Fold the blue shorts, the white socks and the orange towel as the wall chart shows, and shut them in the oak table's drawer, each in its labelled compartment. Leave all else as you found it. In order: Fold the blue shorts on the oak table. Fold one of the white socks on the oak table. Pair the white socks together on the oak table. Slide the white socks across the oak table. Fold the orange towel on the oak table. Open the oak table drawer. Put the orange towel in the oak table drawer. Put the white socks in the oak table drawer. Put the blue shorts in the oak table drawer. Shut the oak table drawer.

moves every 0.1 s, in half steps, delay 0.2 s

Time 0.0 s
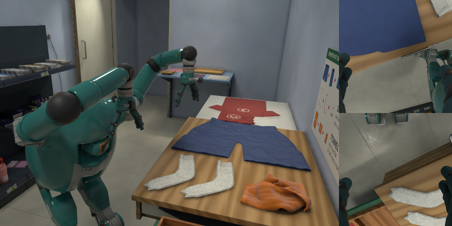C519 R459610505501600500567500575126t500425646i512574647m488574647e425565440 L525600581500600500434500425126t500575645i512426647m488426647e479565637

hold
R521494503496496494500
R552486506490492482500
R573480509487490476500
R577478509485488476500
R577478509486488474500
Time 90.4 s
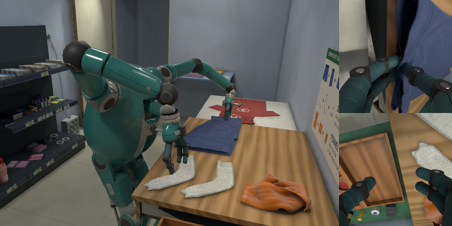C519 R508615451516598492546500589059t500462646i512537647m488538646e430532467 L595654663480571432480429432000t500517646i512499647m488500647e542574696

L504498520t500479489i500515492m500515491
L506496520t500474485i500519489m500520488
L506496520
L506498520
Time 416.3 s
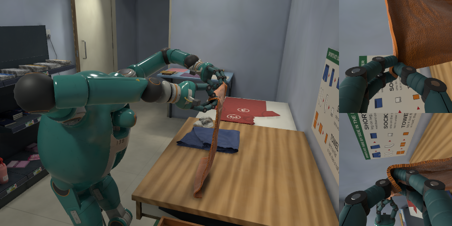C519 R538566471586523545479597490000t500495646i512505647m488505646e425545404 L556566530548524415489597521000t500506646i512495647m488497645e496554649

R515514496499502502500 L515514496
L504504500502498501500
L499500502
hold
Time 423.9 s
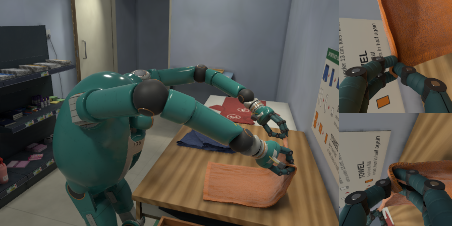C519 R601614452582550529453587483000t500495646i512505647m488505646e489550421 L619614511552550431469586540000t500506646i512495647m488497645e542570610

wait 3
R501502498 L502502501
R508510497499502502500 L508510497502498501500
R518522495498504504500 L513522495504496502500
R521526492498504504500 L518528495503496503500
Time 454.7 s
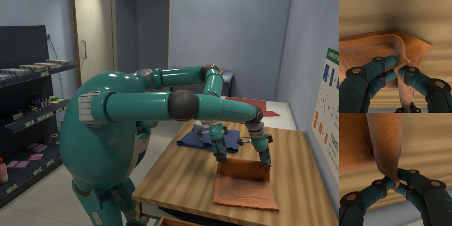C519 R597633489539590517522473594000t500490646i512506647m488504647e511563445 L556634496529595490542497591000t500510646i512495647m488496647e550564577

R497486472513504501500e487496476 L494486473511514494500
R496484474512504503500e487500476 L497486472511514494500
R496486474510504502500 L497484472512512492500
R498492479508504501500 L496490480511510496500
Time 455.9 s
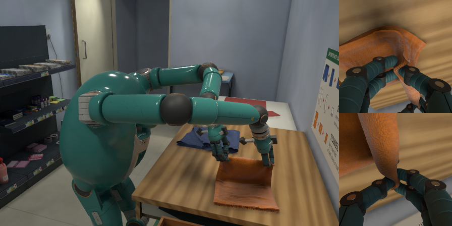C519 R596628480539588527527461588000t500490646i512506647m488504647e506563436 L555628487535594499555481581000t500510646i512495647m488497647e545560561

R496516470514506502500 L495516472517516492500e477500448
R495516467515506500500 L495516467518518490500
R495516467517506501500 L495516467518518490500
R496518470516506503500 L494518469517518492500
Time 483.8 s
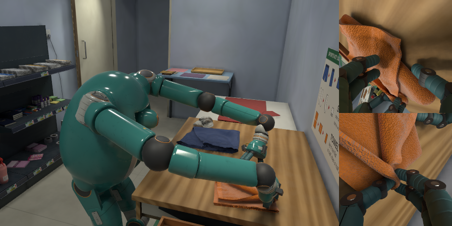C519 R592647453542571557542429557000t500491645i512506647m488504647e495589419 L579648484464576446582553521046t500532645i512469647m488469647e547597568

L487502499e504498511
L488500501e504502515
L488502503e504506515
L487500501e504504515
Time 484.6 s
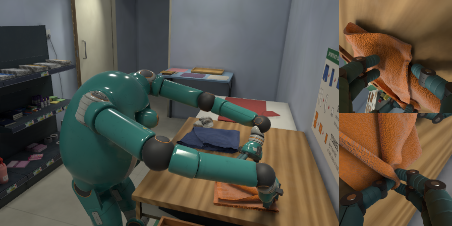C519 R592647454542571557542429557000t500491645i512506647m488504647e495589419 L575649483463576447584551515046t500532645i512469647m488469647e547598571

L491502500
L491500500
L490500502
L490500502
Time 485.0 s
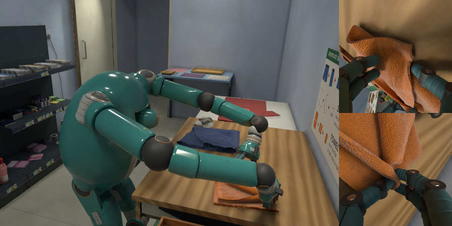C519 R592647453542571557542429557000t500491645i512506647m488504647e495589419 L572649483463576447584551515046t500532645i512469647m488469647e548598574

L493500501
L493500501
L493500501
hold
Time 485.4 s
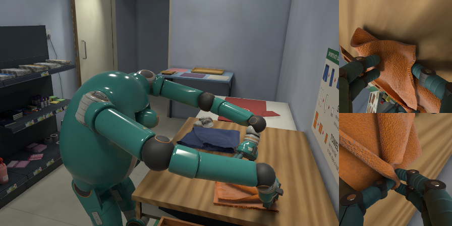C519 R592647453542571557542429557000t500491645i512506647m488504647e495589419 L570649483463576447584551515046t500532645i512469647m488469647e548599576

L497502501
hold
L500500500
Lt500497500i500504500m500504500
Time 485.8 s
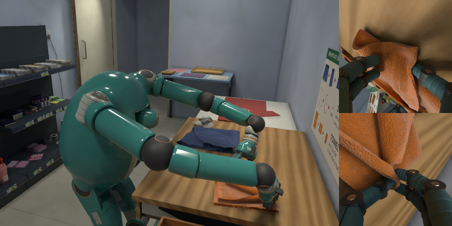C519 R592647453542571557542429557000t500491645i512506647m488504647e495589419 L569649484463576447585551515046t500532645i512469647m488469647e548599577

L501502498505502498500t500489500i500512500m500512500
L503502499507504494500t500489500i500512500m500512500
L503502499505504494500t500489500i500507500m500507500
L502504501502502495500t500491498i500507498m500507498
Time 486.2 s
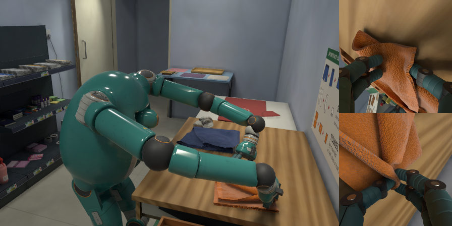C519 R592647454542571557542429557000t500491645i512506647m488504647e495589419 L569649484463577448585551516038t500528645i512474647m488473647e548599576

L502504501t500483493i500515495m500515495
L504504502t500478490i500520493m500520493
L505504502501498503500t500485493i500514495m500514495
L506502501500500504500t500494499i500506499m500506499
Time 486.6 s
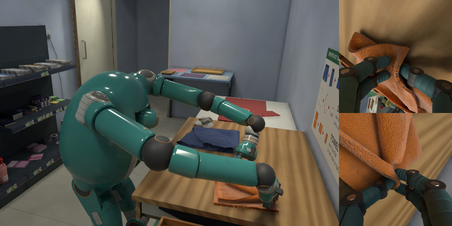C519 R592647454542571557542429557000t500491645i512506647m488504647e495589419 L570650484466580451587547515003t500510641i512489644m488489644e548598575

L504502500498500504500t500499501i500502500m500503500
L504502500498500504500t500501502i500500501m500501501
Lt500502502i500500501m500500501
L502502501t500503502i500499501
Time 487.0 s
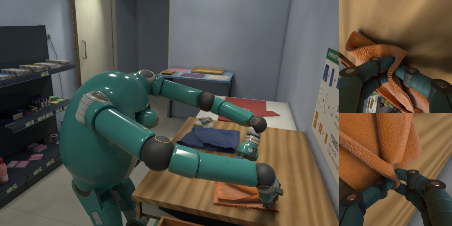C519 R592647453542571557542429557000t500491645i512506647m488504647e495589419 L571650484464579450586549515000t500507641i512492644m488492644e548598574

Lt500503502m500499501
Lt500503502i500499501
L498500499
Lt500502501
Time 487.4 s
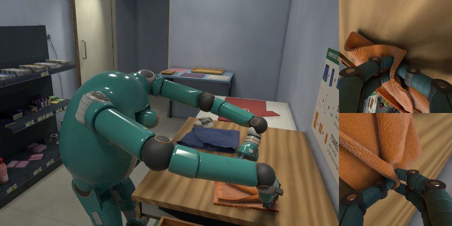C519 R592647453542571557542429557000t500491645i512506647m488504647e495589419 L571651484463578450585550515001t500509643i512491645m488491645e548599573

L500500500
hold
hold
Lt500499500i500501500m500501500
Lt500491497i500507498m500506498
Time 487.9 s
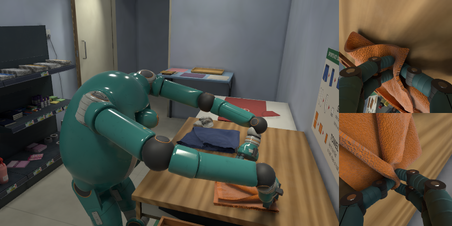C519 R592647453542571557542429557000t500491645i512506647m488504647e495589419 L571651484463578450585550515004t500512645i512490646m488491646e548599573

Lt500483491i500513494m500513494
Lt500478488i500517492m500517492
Li500516492m500516492
hold
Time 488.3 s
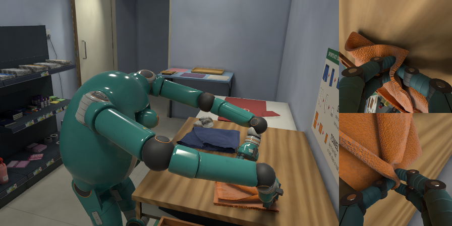C519 R592647453542571557542429557000t500491645i512506647m488504647e495589419 L571651484463578450585550515000t500507643i512494645m488494645e548599573

hold
hold
L500498500
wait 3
L500496500503500497500
L497490501505498494500
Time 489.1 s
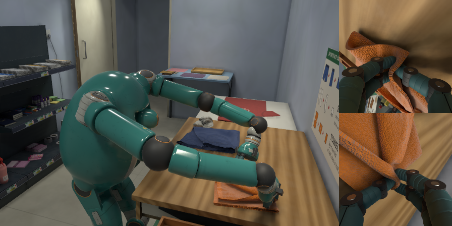C519 R592647454542571557542429557000t500491645i512506647m488504647e495589419 L571650484463578450585550515000t500506643i512494645m488494645e548598573

L496486500505498494500
L496486500505498494500
L498486499506500492500
L498486499506500492500
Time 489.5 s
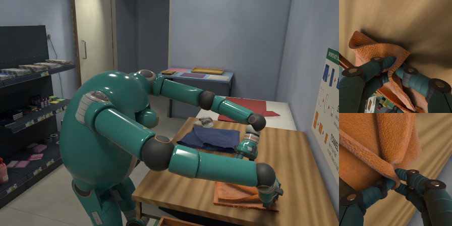C519 R592647454542571557542429557000t500491645i512506647m488504647e495589419 L570648484467581453587546518000t500506643i512494645m488494645e548597575

L493484497507498490500
L490482493508496486500
L489480491511498485500e506466496
L487480490511498485500e503464493
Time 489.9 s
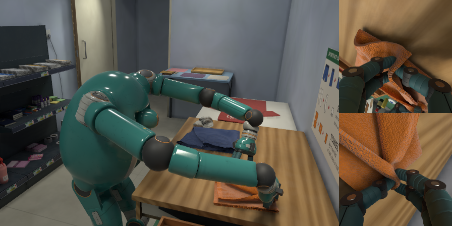C519 R592647453542571557542429557000t500491645i512506647m488504647e495589419 L570645484473586456590538521000t500506643i512494645m488494645e549593575

L487480490511498485500
L488478492512498483500
L485484493511498485500
L487482490511496485500
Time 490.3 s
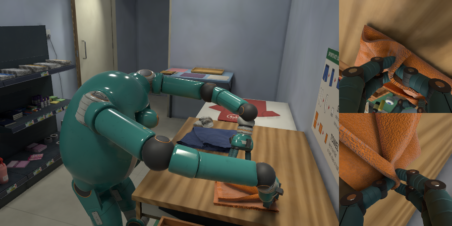C519 R592647453542571557542429557000t500491646i512506647m488504647e495589419 L567641482484592463593526525000t500506643i512494645m488494645e550586574

L486484487512496483500
L484488482512498483500
L484490482512498483500
L482490481515496482500
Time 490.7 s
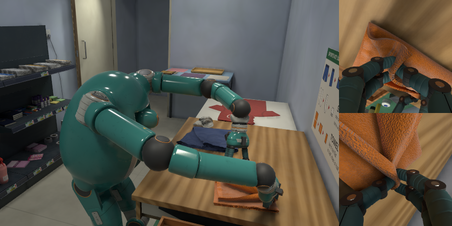C519 R592647454542571557542429557000t500491646i512506647m488504647e495589419 L565638480495595470595514529000t500506643i512494645m488494645e550580571

L482490481515496482500
L483490479513498482500
L483490479512498483500
L484490482512498483500
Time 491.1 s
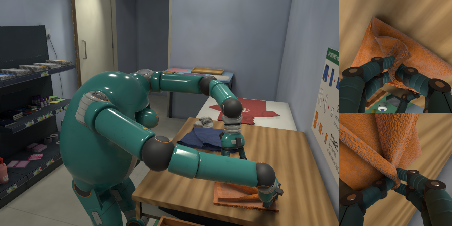C519 R592647454542571557542429557000t500491646i512506647m488504647e495589419 L562636476510598481595497532000t500506643i512494645m488494645e547575563

L490494489507498490500
hold
Ri500479489 L497500501
hold
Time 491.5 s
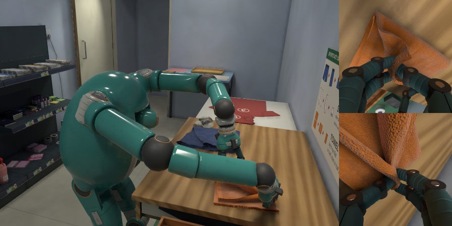C519 R592647454542571557542429557000t500491646i512506647m488504647e495589419 L560634473519597488593486533000t500507643i512495645m488495645e544572555

hold
L493502492505500494500
L490506484510498487500
L490506478512496483500
L490508478513496482500
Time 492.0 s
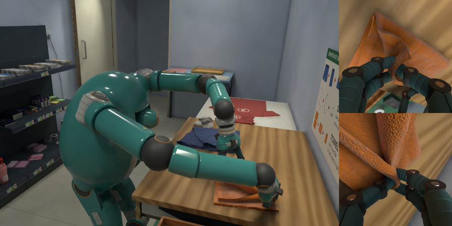C519 R592647454542571557542429557000t500491646i512506647m488504647e495589419 L560635472521597489593484533000t500507643i512495645m488495645e544572554

L492508479513496482500
L491508481514496484500
L491508481514496484500
L492510479512496483500
